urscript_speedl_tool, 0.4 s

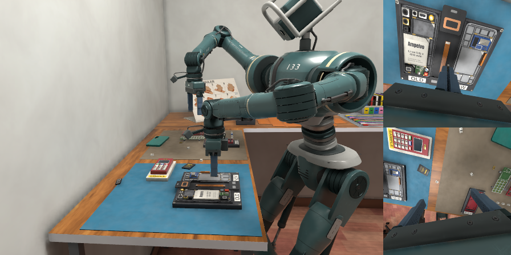R 7 219 1225, -1 100 -1, -31 0 95, 110. L 61 369 897, -1 100 0, 13 0 99, 4. Base. Camera 429, -1 23 97, 100 4 0

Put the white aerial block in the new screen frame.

speedl(in_tool([0.000, 0.000, 0.000, 0.00, 0.00, 0.00]), a=5) # right
rq_move(0) # right
speedl(in_tool([0.000, 0.180, 0.012, 0.00, 0.00, 0.00]), a=5) # left
rq_move(242) # left
set_base([0.000, 0.000, 0.000])
